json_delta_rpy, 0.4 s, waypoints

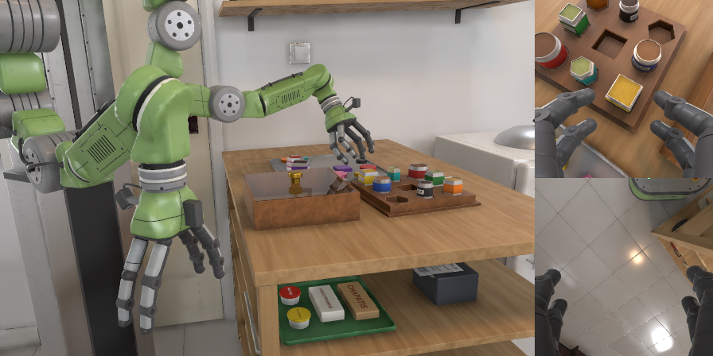R 451 -266 927, 0 0 -100, -1 100 0, 126, tips 18 -74 147, 18 74 147, -18 74 147, -18 -74 147. L 449 505 954, 55 -18 -81, -31 -95 -1, 60, tips 18 38 146, 18 -38 147, -18 -38 147, -18 38 147. Base. Camera 830 -648 1226, -49 83 -27, 87 50 -4

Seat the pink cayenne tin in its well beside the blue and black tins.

{"right": {"position": {"x": 0.0, "y": 0.0, "z": -0.1}}, "left": {"position": {"x": -144.2, "y": 53.2, "z": -1.7}, "rotation": {"roll": -0.2, "pitch": 0.7, "yaw": -5.5}, "thumb": {"thumb_x": 0.0, "thumb_y": 0.2, "thumb_z": 0.0}, "index": {"index_x": 0.0, "index_y": -0.3, "index_z": 0.0}, "middle": {"middle_x": 0.0, "middle_y": -0.2, "middle_z": 0.0}, "ring": {"ring_x": 0.0, "ring_y": 0.1, "ring_z": -0.1}}, "base": {"forward": -0.1, "left": 0.0, "turn_left": 0.0}}
